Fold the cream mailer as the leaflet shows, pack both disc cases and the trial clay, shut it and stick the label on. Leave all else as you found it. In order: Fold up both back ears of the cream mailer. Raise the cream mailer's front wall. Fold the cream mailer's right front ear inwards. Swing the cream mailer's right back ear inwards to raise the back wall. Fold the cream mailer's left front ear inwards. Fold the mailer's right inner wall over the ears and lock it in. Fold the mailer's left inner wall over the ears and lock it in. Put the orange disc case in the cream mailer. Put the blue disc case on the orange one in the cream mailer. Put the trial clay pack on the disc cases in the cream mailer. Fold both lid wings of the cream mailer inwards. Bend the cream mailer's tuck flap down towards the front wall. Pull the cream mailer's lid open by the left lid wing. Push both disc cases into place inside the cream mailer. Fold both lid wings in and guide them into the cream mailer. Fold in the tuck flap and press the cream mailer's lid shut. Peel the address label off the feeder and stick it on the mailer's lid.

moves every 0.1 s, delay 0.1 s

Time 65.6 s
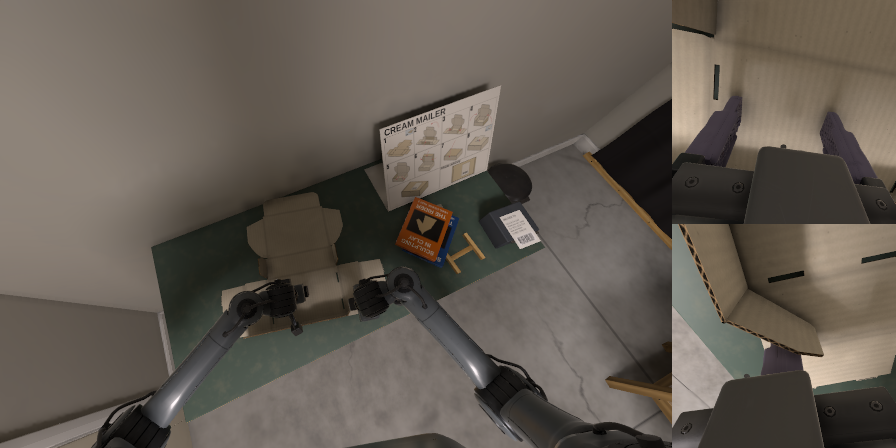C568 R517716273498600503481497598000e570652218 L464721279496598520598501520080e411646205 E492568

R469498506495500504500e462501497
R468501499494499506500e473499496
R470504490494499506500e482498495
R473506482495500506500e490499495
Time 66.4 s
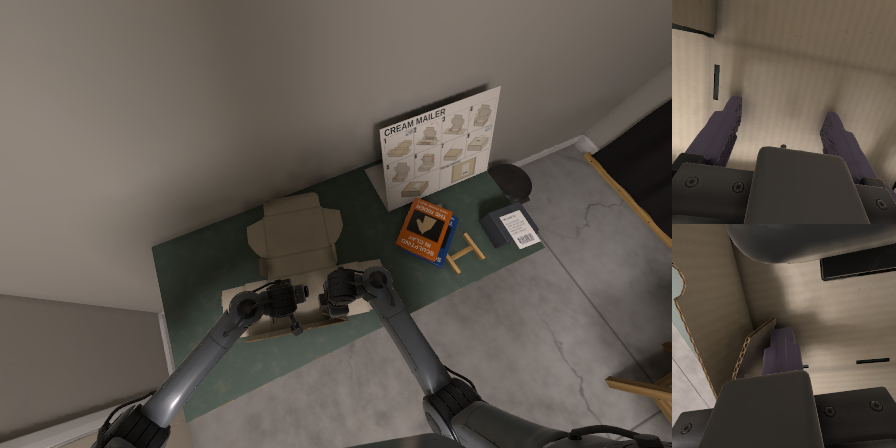C568 R494719268485598487479509597000e555652214 L464721279496598520598500520080e410646205 E492568

R504500504501500499500
R512500515503500498500
R523501523505500497500
R533502525506501494500
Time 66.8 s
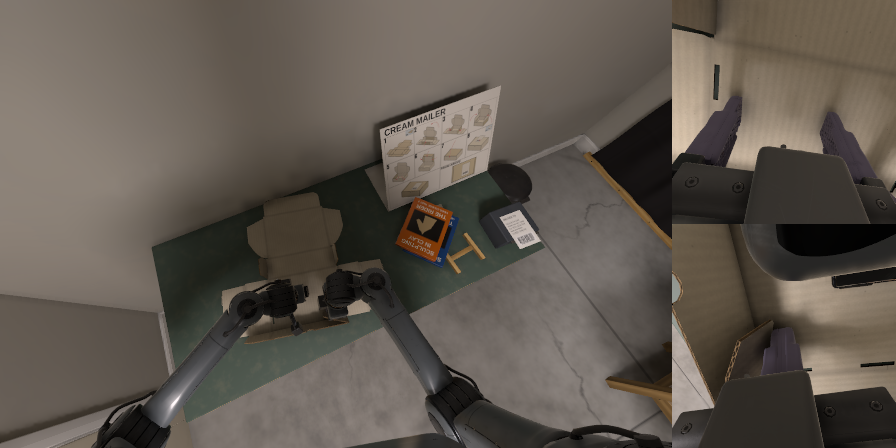C568 R496719269487598489479508597000e557652216 L464721279496598520598500520080e411646205 E492568

R538498521507501493540
R539491514508500493540
R532486512507500494540
R520482517505501497540
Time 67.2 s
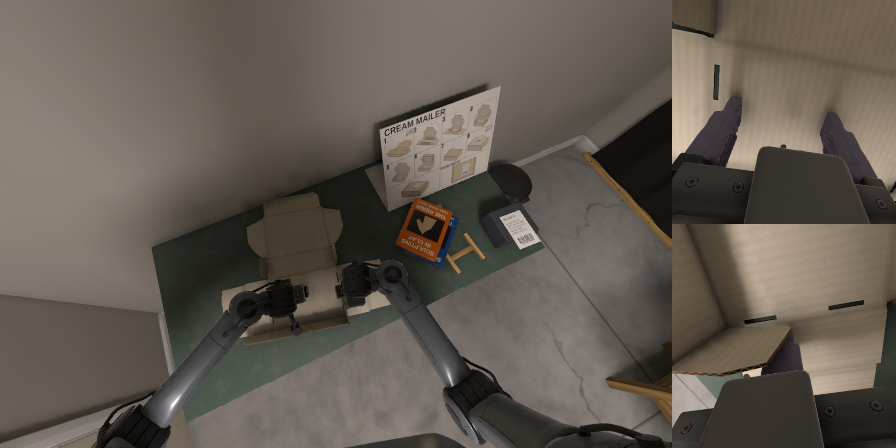C568 R511718278496600499480500598000e567652218 L464721279496598520598500520080e411646205 E492568

R507483526502500499540
R497489536500500499540
R491494543499500499540
R490496545498500499536
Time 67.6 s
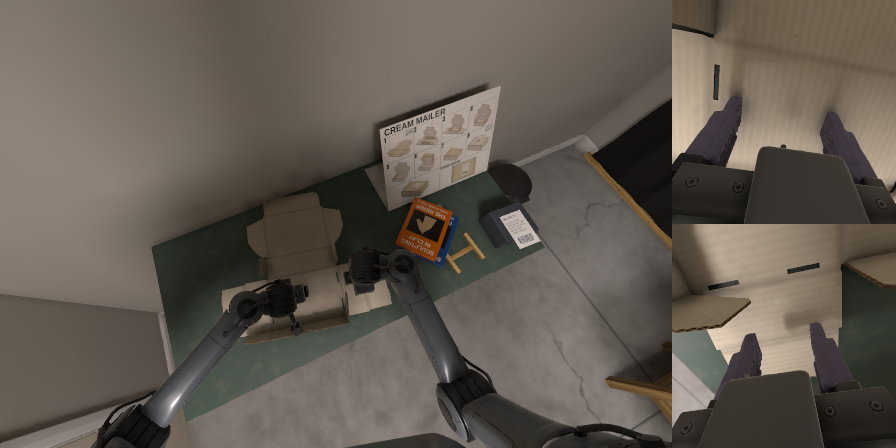C568 R515711289499600504481496598058e561652221 L464721279496598520598500520080e410646206 E492568

R490497540498500499500
R492497534498500499500
R496498522
R498499509
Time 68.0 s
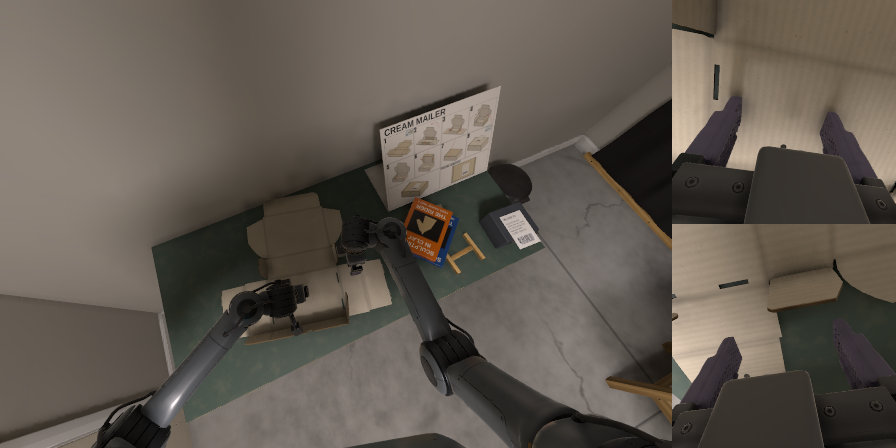C568 R511710309500600500481500598094e554647241 L464721279496598520598500520080e411646205 E492568

hold
hold
hold
hold
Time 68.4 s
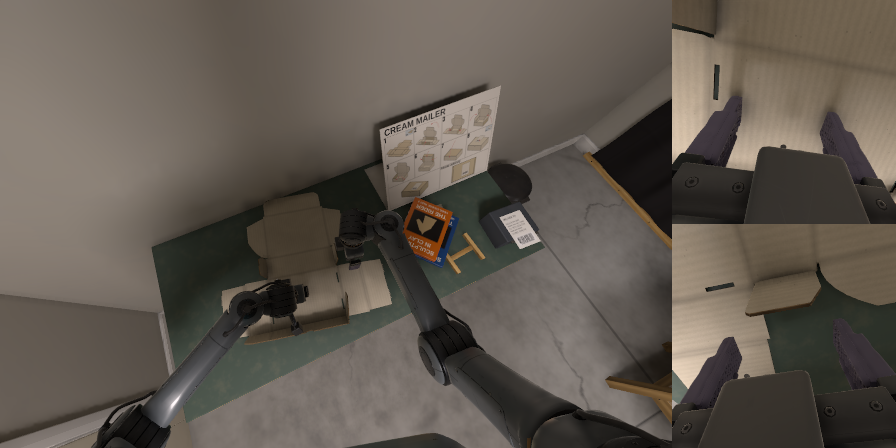C568 R511710310500600500481500598094e554647241 L464721279496598520598500520080e411646205 E492568

Re500502496
hold
Re500502495
hold
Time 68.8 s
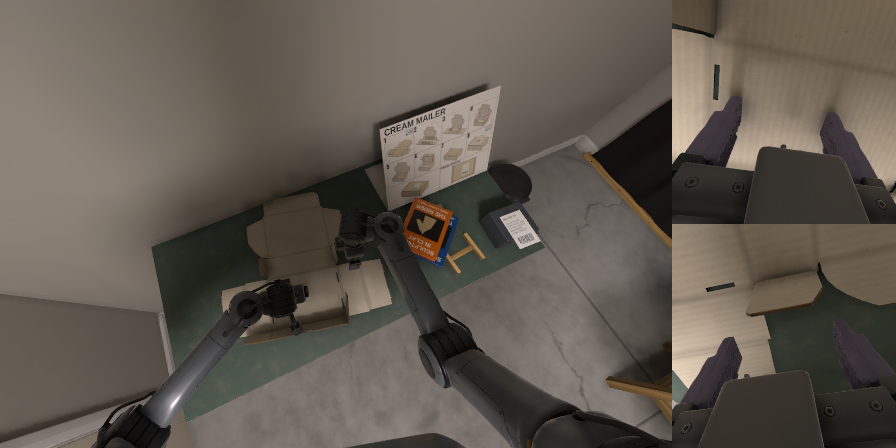C568 R511710310500600500481500598094e554648240 L464721279496598520598500520080e411646205 E492568

hold
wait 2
R501500501
R500501501e501501497
R499501501e501502494
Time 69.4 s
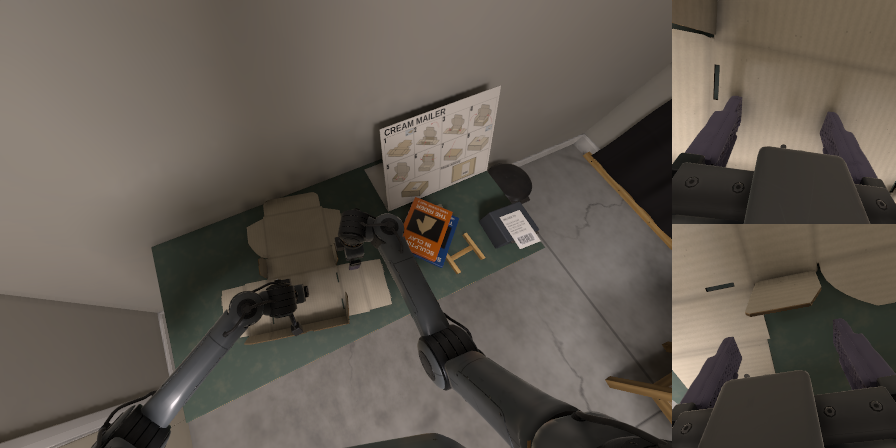C568 R511710310500600500481500598094e554648239 L464721279496598520598500520080e411646205 E492568

R499501501e501502493
R499500502e501503492
R500500501e502503491
Re502503491
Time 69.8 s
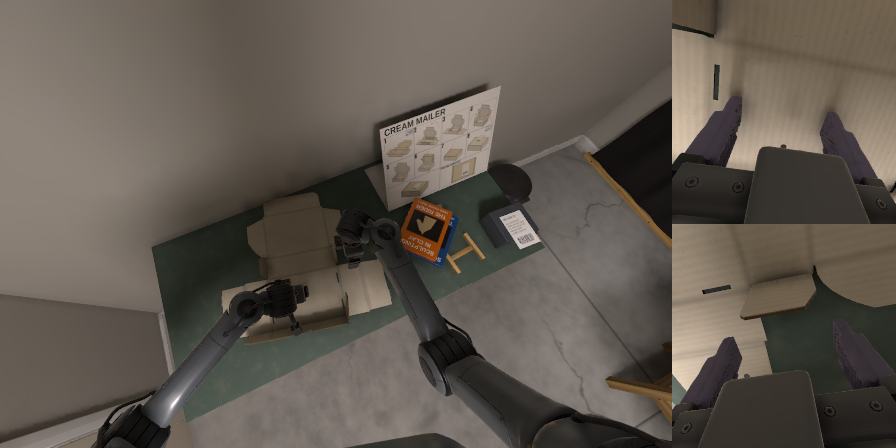C568 R510710311500600500481500598094e554649236 L464721279496598520598500520080e411646205 E492568

R501500499
R502500498e502503492
R502500498e503502491
R502501496e502501493
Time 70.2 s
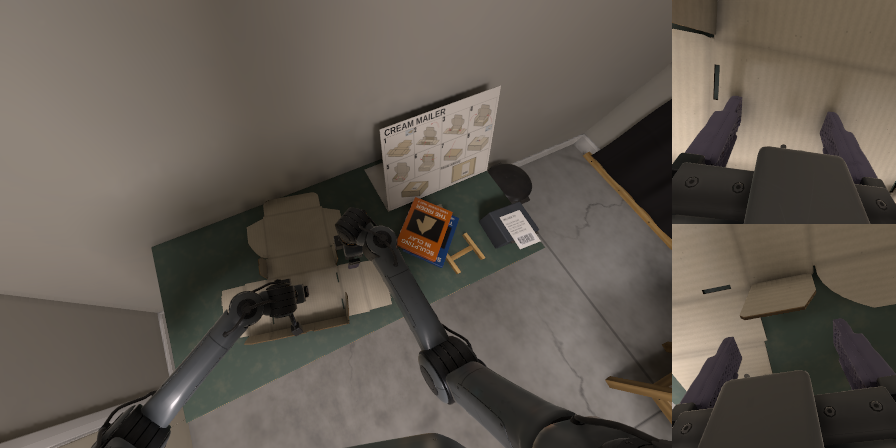C568 R510710310500600500481500598094e555650232 L464721279496598520598500520080e411646205 E492568

hold
hold
R499500499
R490500497
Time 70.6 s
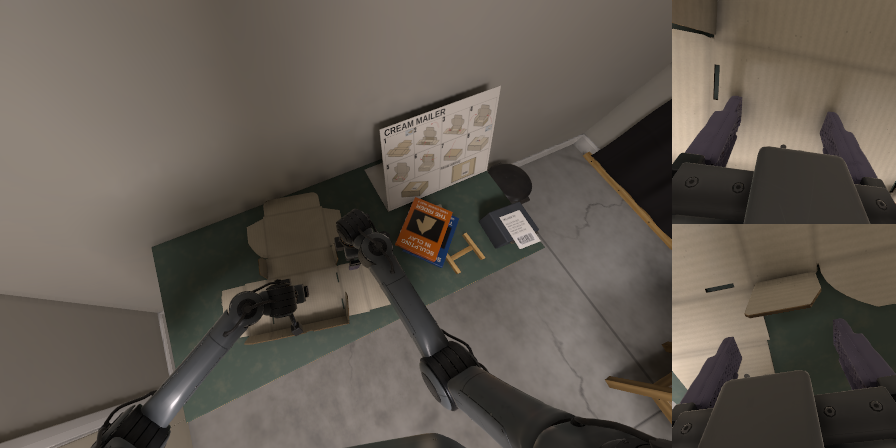C568 R510710310500600500481500598094e555650231 L464721279496598520598500520080e410646205 E492568

R481501495
R478500491
R480497487
R489491482
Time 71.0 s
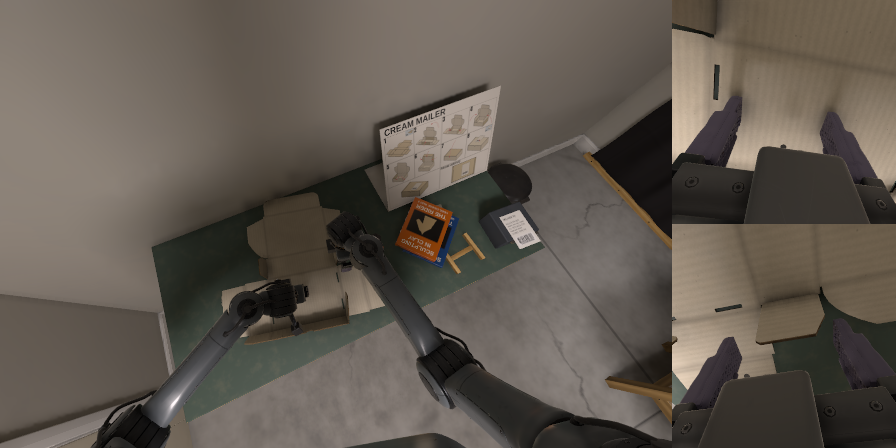C568 R503710308500600500481500598094e553650232 L464721279496598520598500520080e411646205 E492568

R499487479499500500500
R505487475497500500500
R507489470495500499500
R508493466491500498500
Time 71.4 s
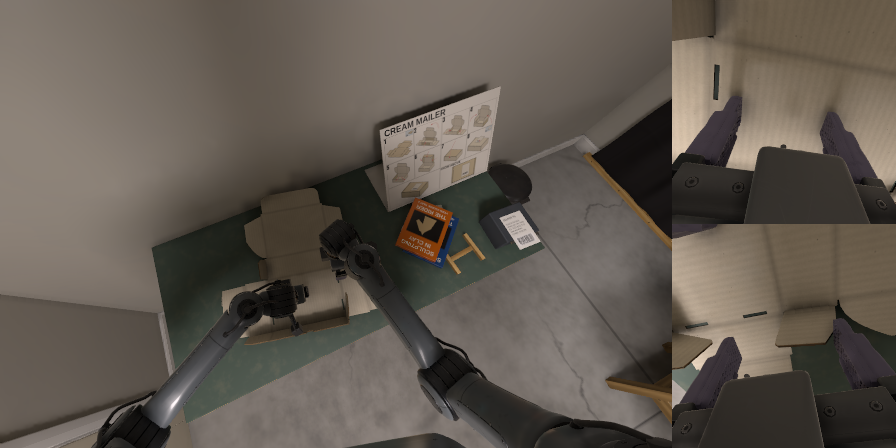C568 R504704298499600500480499598094e557651224 L467721277495598520598500520080e414646202 E492568

R509498464488500497500
R509505464489500497500
R509510466491499497500
R508514473
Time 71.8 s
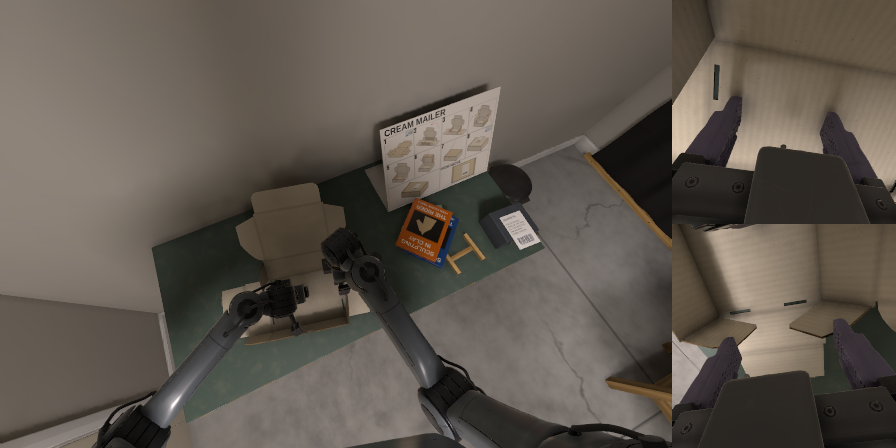C568 R506700284501600490481510598094e558652214 L467721277495598520598500520080e414646203 E492568

R506516482496500499500
R505516489497500499500
R504516493498500499491
R503515497498500499500
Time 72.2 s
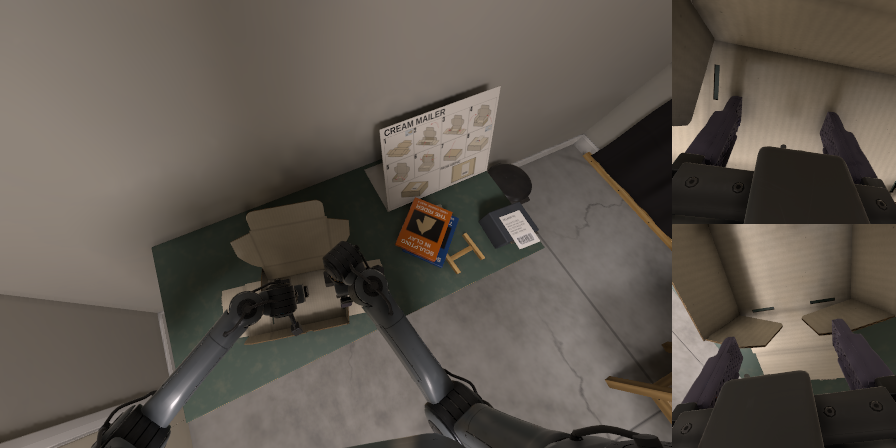C568 R507701279502600490481510598091e560652211 L467721277495598520598500520080e414646203 E492568

R502515499497499499500
R500515500497499499500
R499516500496499499482
R498514500497500499500
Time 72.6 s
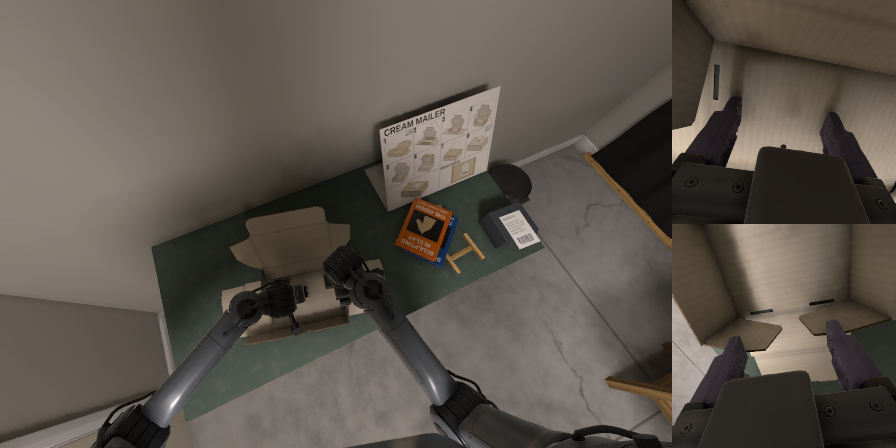C568 R504703281501600494481507598080e558652213 L464721279496598520598500520080e410646205 E492568

R497511501498500500494
R499512502499499500500
R499511502500499500500
R500511502501499500500
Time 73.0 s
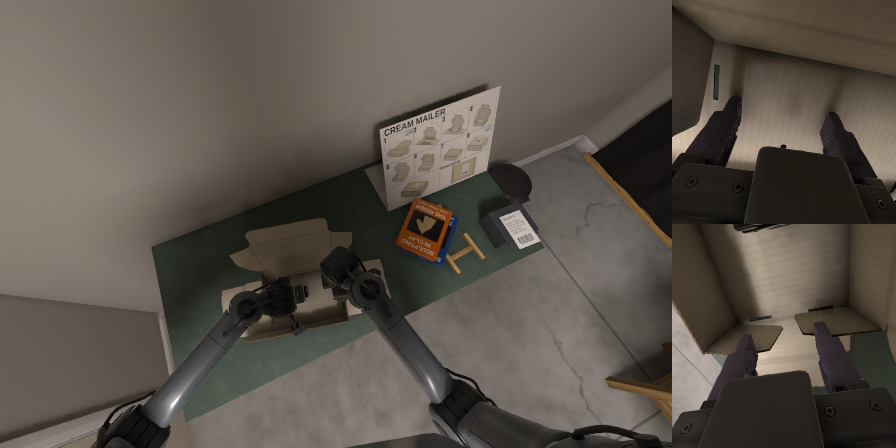C568 R502704281501600494481506598059e558652214 L464721279496598520598500520080e410646205 E492568

R502512502501500500500
R503514502500500500500
R503515501 L500508499
R503515501 L501500495
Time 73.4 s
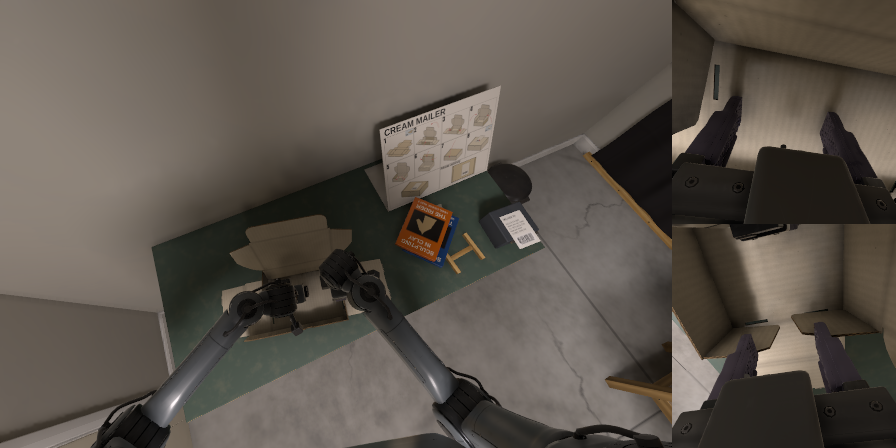C568 R501704282500600498481502598058e560652214 L464721279496598520598500520080e410646205 E492568

R503516501 L501489491500500499460
L499474487500500499460
L496465486500500499460
L492465482499500500500
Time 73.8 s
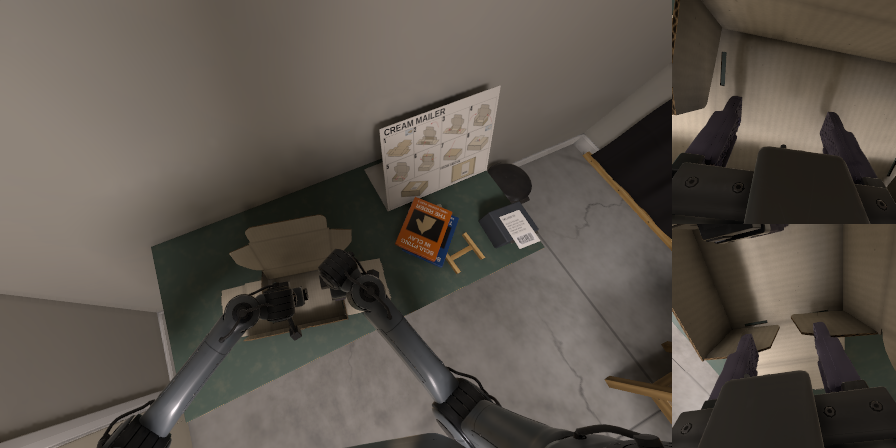C568 R501704282500600498481502598058e560652214 L464715276496598520598500519080e412647200 E492568

L487469479498500501460
L482478475498500501460
L480487470498499501460
L479494466499499500472e507492463
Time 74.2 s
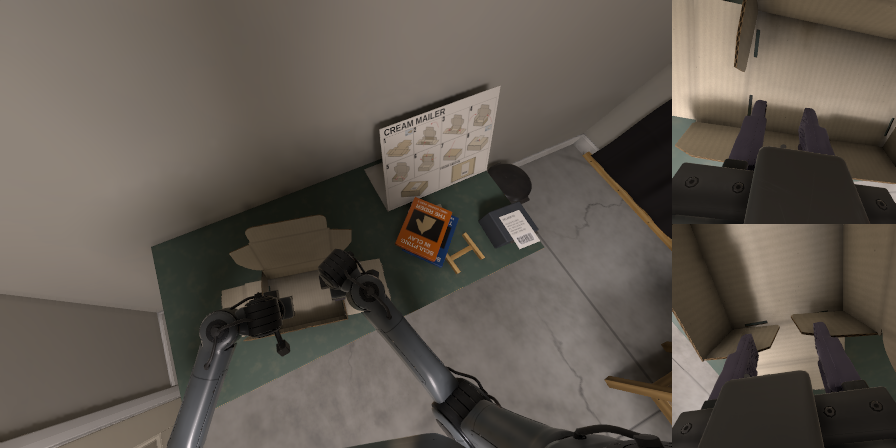C568 R500704282500600498480502598058e560652214 L459702267497598518598499519027e430650181 E492568

L479499464
L478501464
L479501465500500501500
L482501470
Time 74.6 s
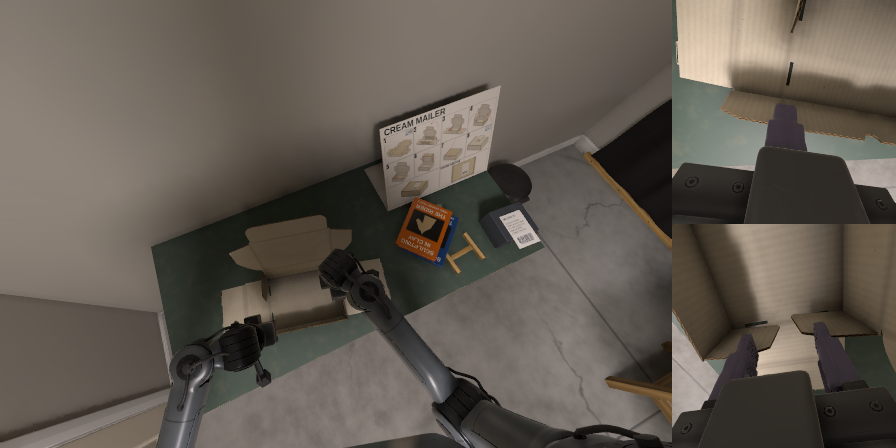C568 R501704282500600498480502598058e560652214 L449701249497598517598500520000e416641163 E492568

L487501477
L494501487
hold
hold
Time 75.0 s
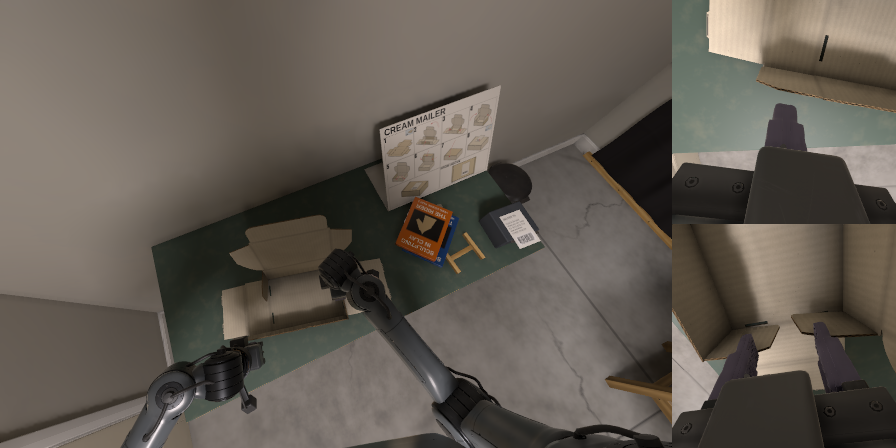C568 R500704282500600498480502598058e560652214 L444701241496598517598500519000e401633162 E492568

hold
hold
hold
L500500501
hold
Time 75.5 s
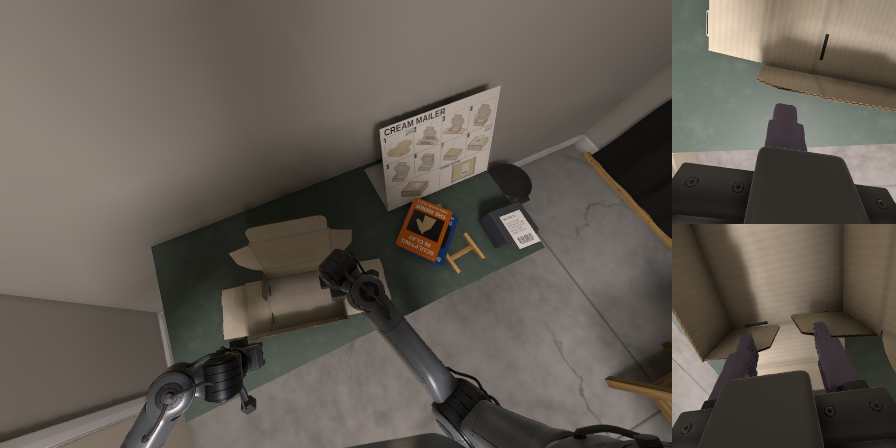C568 R500704282499600498480502598058e560652214 L444701241496598517598500519000e402633162 E492568

L500501501
hold
hold
hold
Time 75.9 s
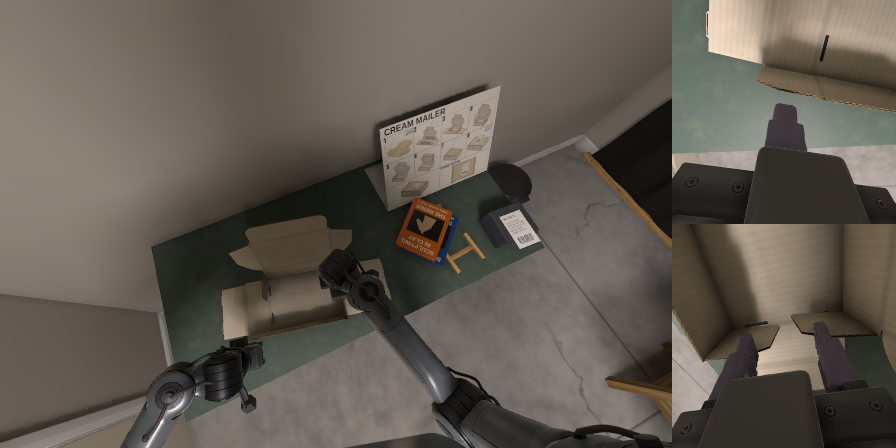C568 R500704282499600498480502598057e560652214 L444701241496598517598500519000e401633162 E492568

R505516501498500499493
hold
R506516500
R506516500497500498500
R505512500497501498497 L500500500
R505512500498501499492
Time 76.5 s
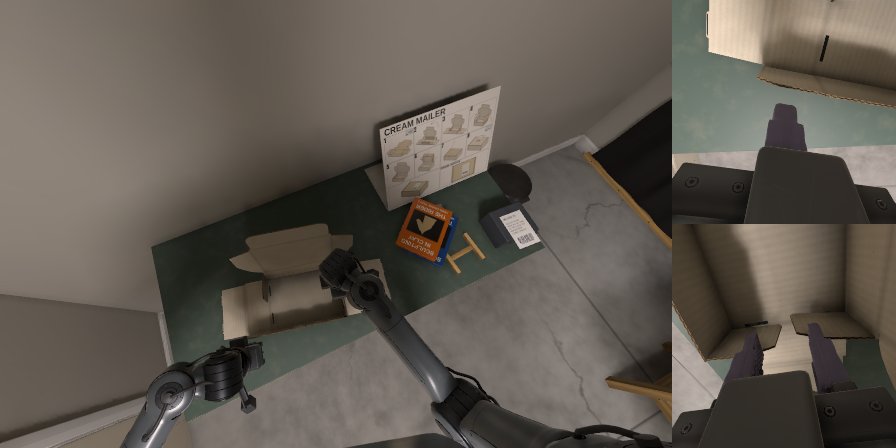C568 R501705282500600496480504598041e559652214 L444701241496598517598500519000e402633162 E492568

R504511500498501499500
hold
R504510500498500499500
hold
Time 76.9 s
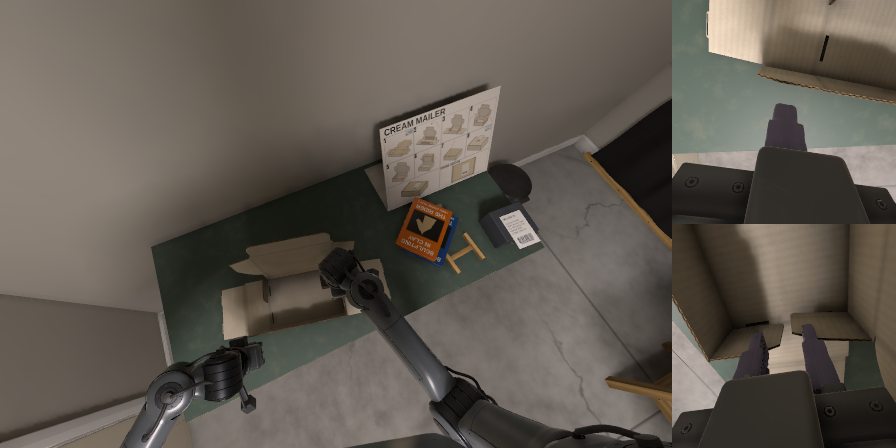C568 R501706282501600495480505598036e558652215 L444701241496598517598500519000e402633162 E492568

hold
hold
hold
L500508501
L499518501
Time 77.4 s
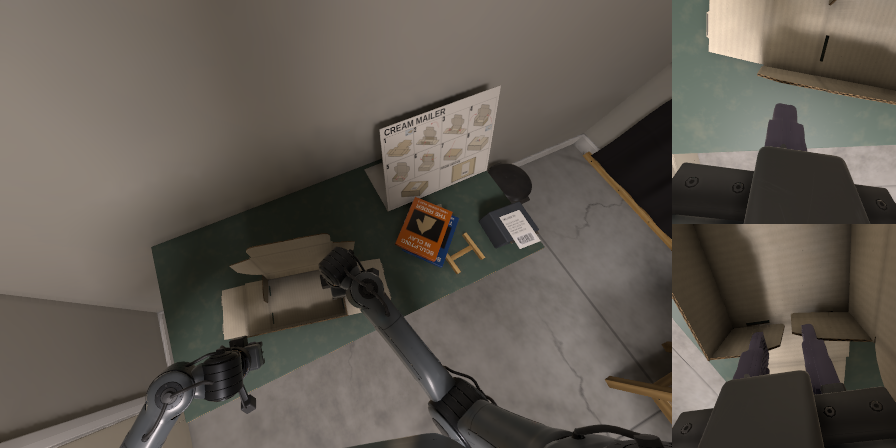C568 R501706282501600494480506598036e558652215 L444702241497598517598500519000e399632163 E492568

R503511501 L496525502
L496529502
L495529504500500499500
L494525507
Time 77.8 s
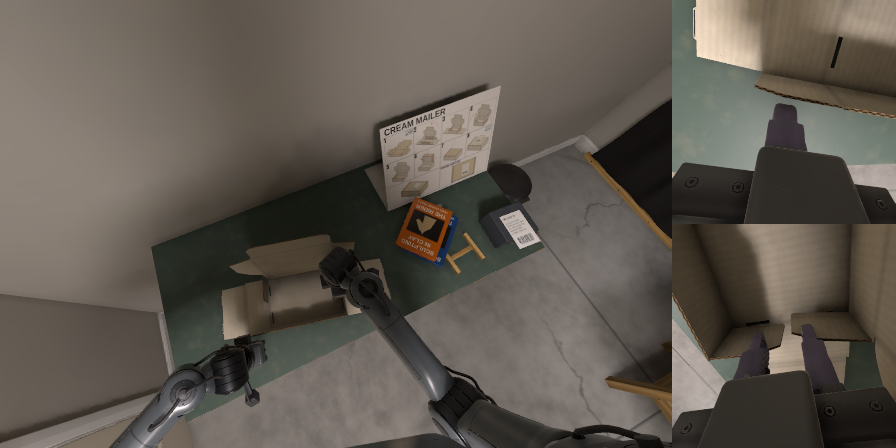C568 R501706282501600494480506598035e558652215 L442713242496598517598500520000e389628171 E492568

L493518515
L492511525499500500500
L495505531498500500500
L501501534497500499500
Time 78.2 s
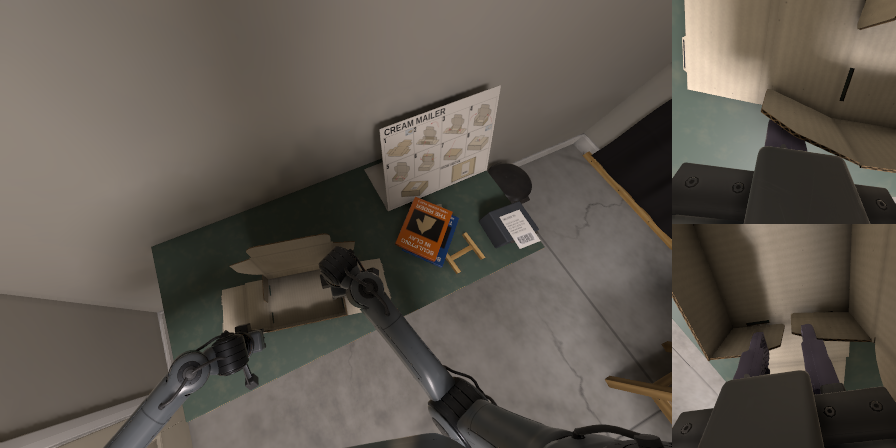C568 R501706282501600494480506598035e558652215 L439720252497599516598500520000e394635177 E492568

L510500533e531525525
L519500530498500500500e531523527
R503510499 L526500524497500500500e533520525
L532500516497500499500e533517520
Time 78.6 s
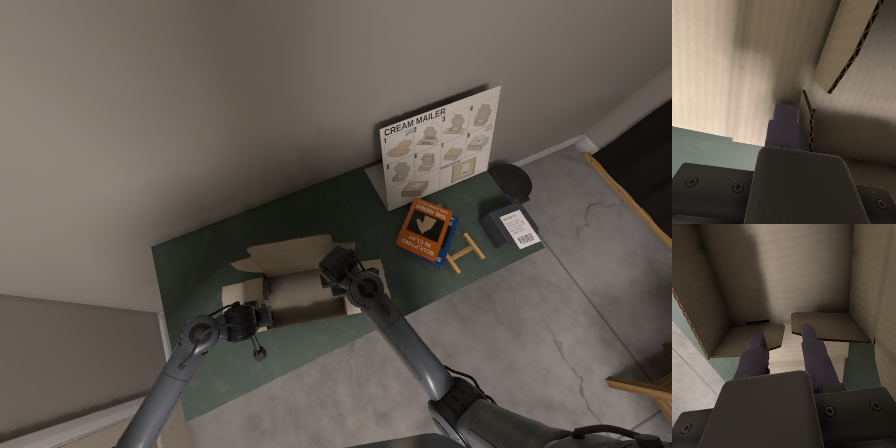C568 R501706282501600494480506598035e558652215 L445720264497599512598500520000e404643185 E492568

L534500506497500499500e528512512
L534500496497500500500e523509506
L530500491498500500500
L522501489
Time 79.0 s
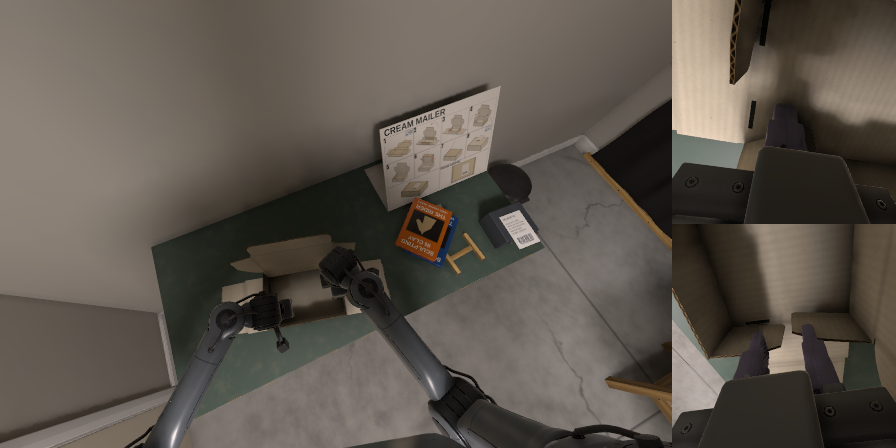C568 R501706282501600494480506598035e558652215 L459720265498600508598500519000e417649191 E492568

L512501492499500500500
L502500497
L490500505
L478500510501500500500
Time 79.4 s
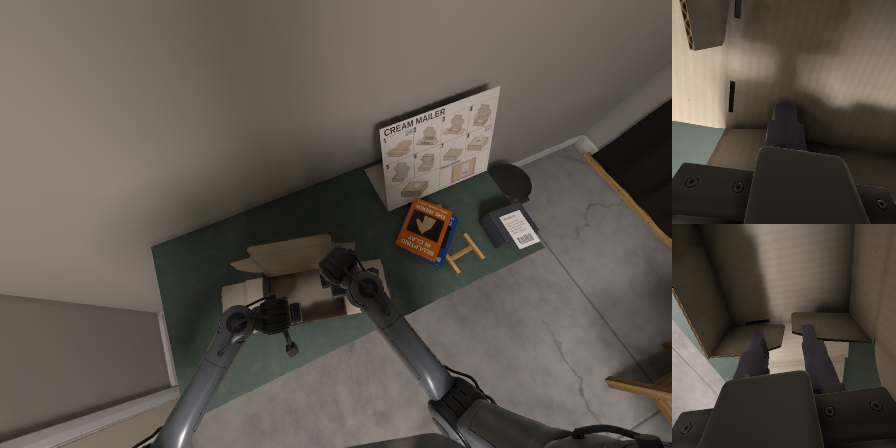C568 R501706282501600494480506598035e558652215 L463720263499600507598500519000e420649190 E492568

L467500510503500500500
L460499505503500501500
L463493500503500501500
L471486497504500501500e478490487
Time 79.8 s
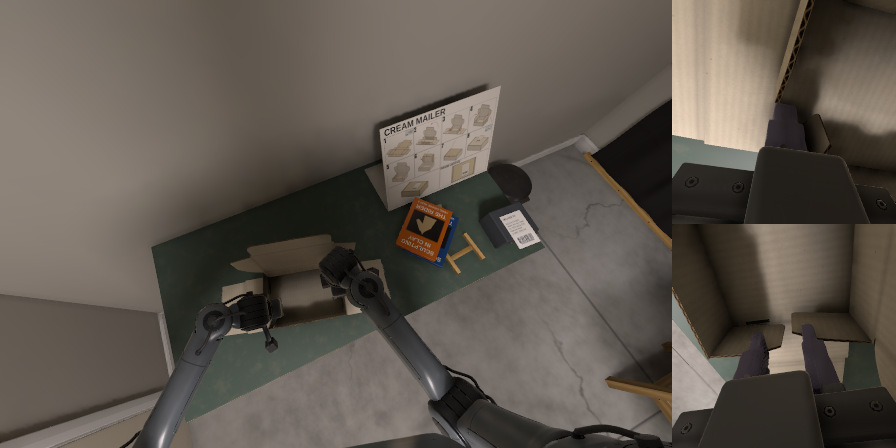C568 R501706282501600494480506598035e558652215 L446719266498599511598500519000e411646188 E492568

L483476497505500501500
L494467501505500501540
L504468505505500501540e533511490
L507474508504499501540e547514493
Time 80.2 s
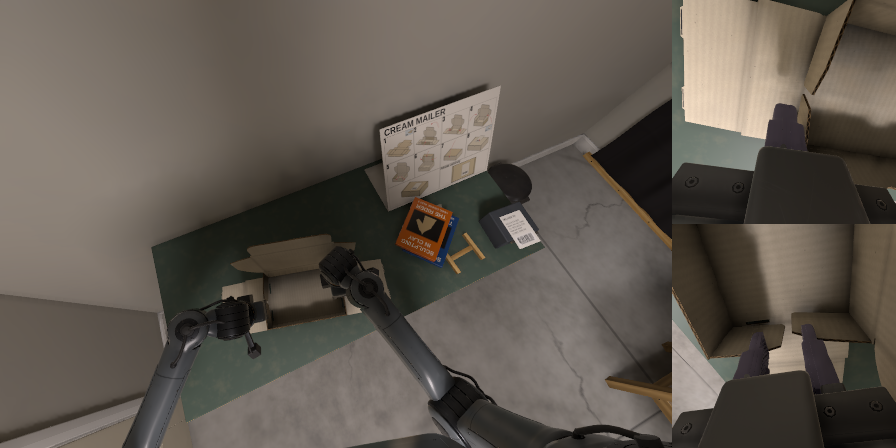C568 R501706282501600494480506598035e558652215 L442708267497598518598500519000e411645183 E492568

L509484509502499501540e548512499
L511492509500500500540e537508504
L510495509500500500540e525504505
L507496508500500501530e515502504
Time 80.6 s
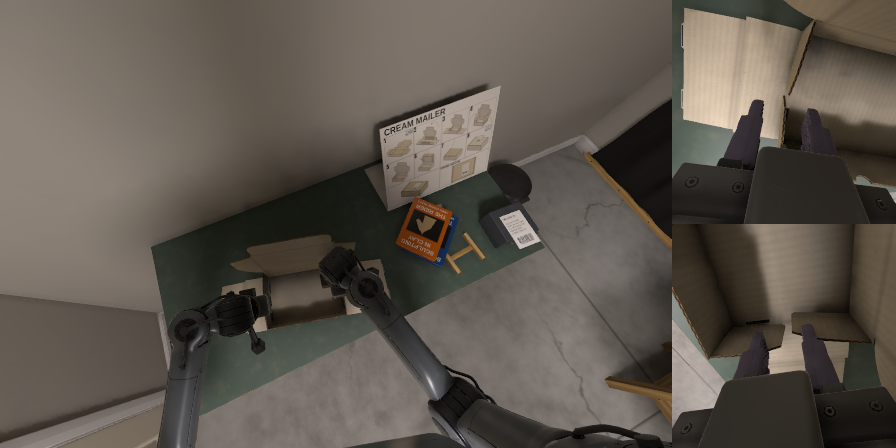C568 R501706282501600494480506598035e558652215 L446701270497598521598499520047e429650182 E492568

L504498504
hold
hold
hold
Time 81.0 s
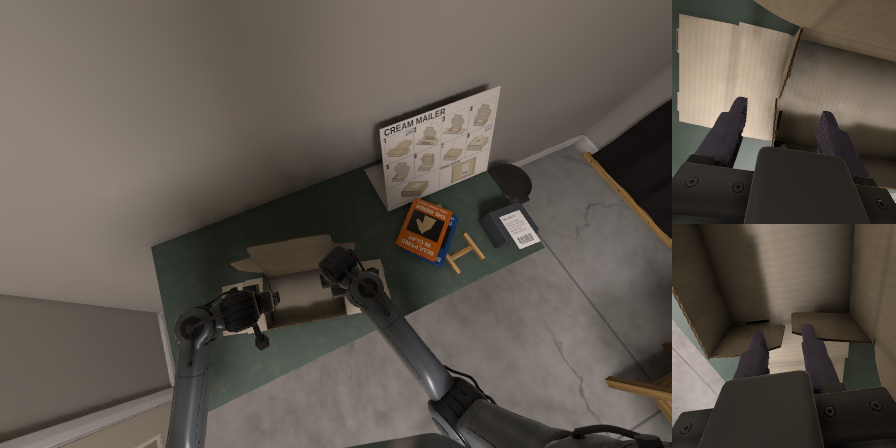C568 R501706282501600494480506598035e558652215 L448701272496598521598500520070e433651183 E492568

hold
hold
L500501498
hold
hold
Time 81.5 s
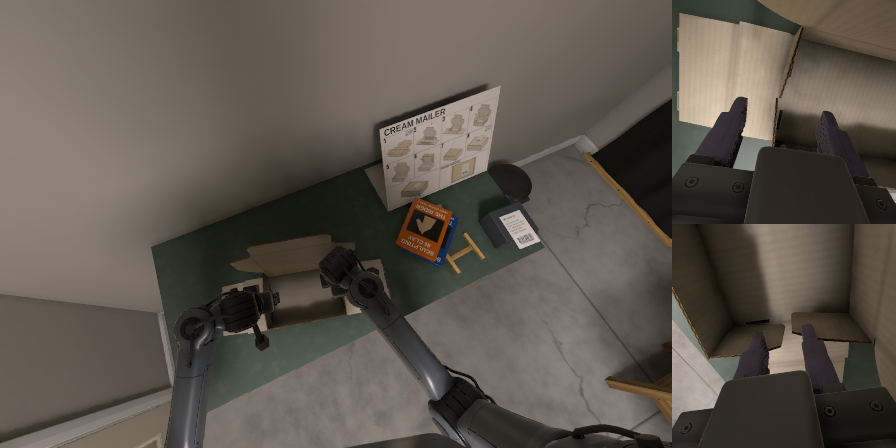C568 R501706282501600494480506598035e558652215 L448701272496598521598500520070e432651183 E492568

hold
R503509499 L501508501500501499500
R503508499500501500500 L502517502500502499480e459493505
R502508500501502500500 L500524503500502500500
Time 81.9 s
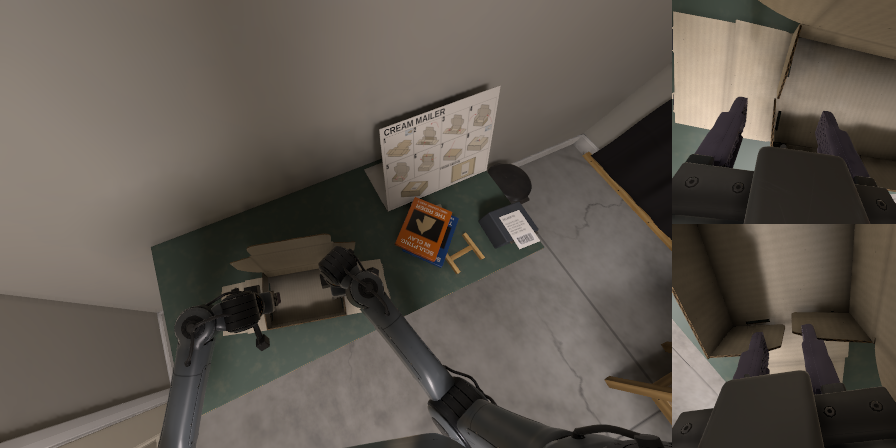C568 R501706282501600495480506598036e558652215 L448704272496598520598500518070e423649184 E492568

R502507500502502500500 L502529504500502500470
R502505500502502500500 L500529505
R502505500502502500500 L501526505
R501504500502502500500 L501521504500500499500
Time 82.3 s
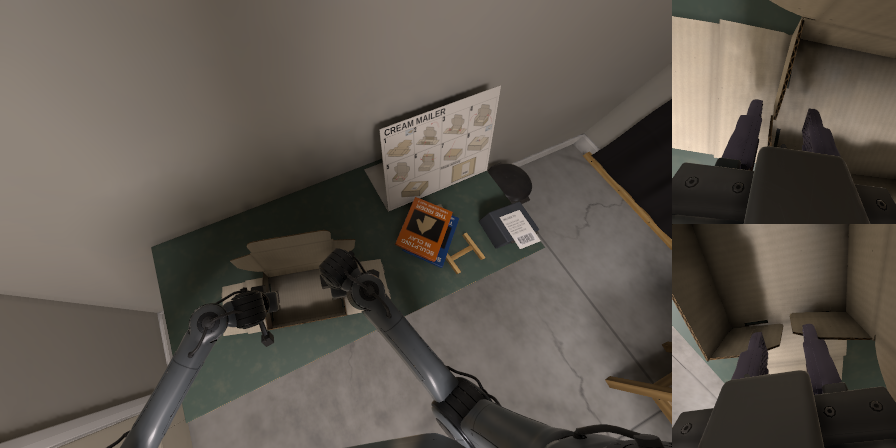C568 R501706282500600498482502598037e560652215 L448715274496598520599500517040e409645190 E492568

R501504500502501500500 L500515503
R502504500501501500497 L499508501
hold
hold
